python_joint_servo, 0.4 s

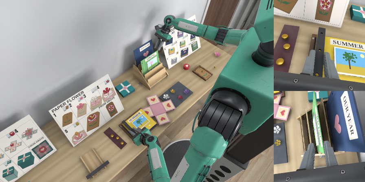R joints 38 40 -33 71 -102 82 -70, 657 -342 1047, 6 50 -87, 98 -18 -4, 21. L joints -5 41 -49 99 133 32 89, 452 229 867, 83 -17 -54, -20 -98 2, 19. Torso joints 911. Base. Camera 112 671 2068, 34 -48 -81, -80 -60 1
right.servo_j([0.657, 0.702, -0.580, 1.242, -1.773, 1.435, -1.217])
right.gripper.move(0.021)
left.servo_j([-0.096, 0.712, -0.860, 1.720, 2.327, 0.555, 1.548])
left.gripper.move(0.019)
torso.move(0.911)
base.move(0.000, 0.000, 0.000)

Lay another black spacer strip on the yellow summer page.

left.servo_j([-0.101, 0.686, -0.848, 1.677, 2.286, 0.529, 1.573])
left.gripper.move(0.000)
